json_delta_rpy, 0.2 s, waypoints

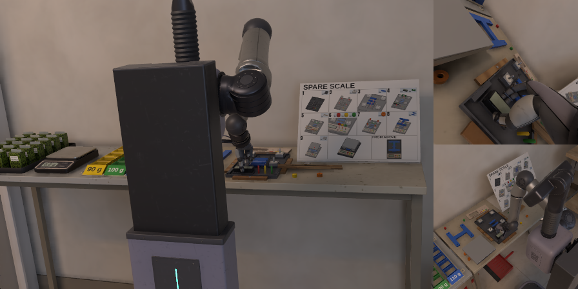R 406 -31 23, 0 0 -100, 100 0 0, 24, tips 12 21 104, 20 58 105, 5 58 105, -9 36 47. Base. Camera -1205 -491 550, 92 31 -25, 30 -95 -8

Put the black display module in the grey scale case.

{"arm": {"position": {"x": 0.0, "y": 0.2, "z": -1.2}, "grip": 0.31, "thumb": {"thumb_x": 0.0, "thumb_y": -1.6, "thumb_z": 0.0}, "index": {"index_x": 0.0, "index_y": 2.0, "index_z": 0.0}, "middle": {"middle_x": 0.0, "middle_y": 1.4, "middle_z": 0.0}, "ring": {"ring_x": 0.0, "ring_y": 0.0, "ring_z": -0.1}}, "base": {"forward": -0.1, "left": -0.1, "turn_left": 0.0}}
